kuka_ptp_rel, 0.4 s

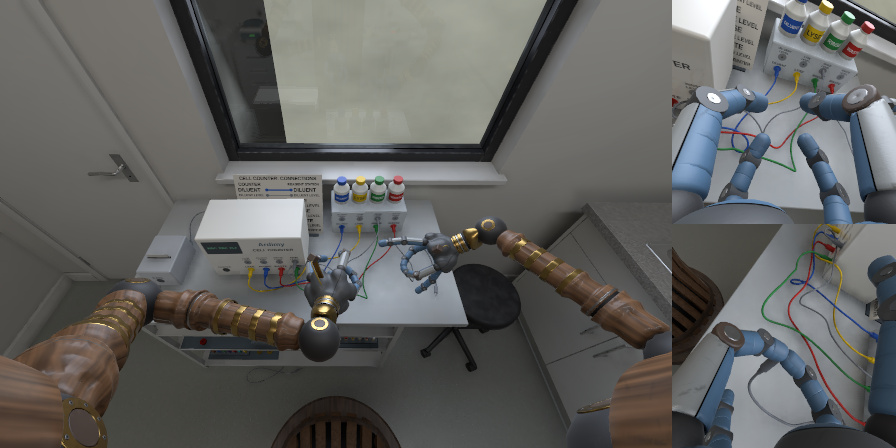R joints 75 60 -106 96 112 -66 25, 565 -215 977, -9 80 -60, 95 -11 -29, 0, tips 0 -7 163, 118 0 176, 0 7 163, -118 0 176. L joints 42 52 -128 135 -24 -99 -114, 525 0 1060, 88 -11 -47, 39 -42 82, 56, tips 0 38 179, 38 0 179, 0 -38 179, -38 0 179. Torso joints 507. Base. Head 0 50. Camera 113 -2 1747, 64 0 -77, 0 -100 0

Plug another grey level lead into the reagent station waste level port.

R: PTP_REL {A1 -2.34, A2 -1.68, A3 1.33, A4 -6.42, A5 8.17, A6 -1.87, A7 7.74}
R: SET_thumb({thumb_x 0.0, thumb_y -3.0, thumb_z 3.5})
R: SET_index({index_x 3.3, index_y 0.0, index_z -1.4})
R: SET_middle({middle_x 0.0, middle_y 4.5, middle_z 6.5})
R: SET_ring({ring_x -3.0, ring_y 0.0, ring_z -1.4})
L: PTP_REL {A1 1.63, A2 -3.77, A3 -3.03, A4 -3.64, A5 -8.60, A6 6.19, A7 11.57}
L: GRIP(56.6)
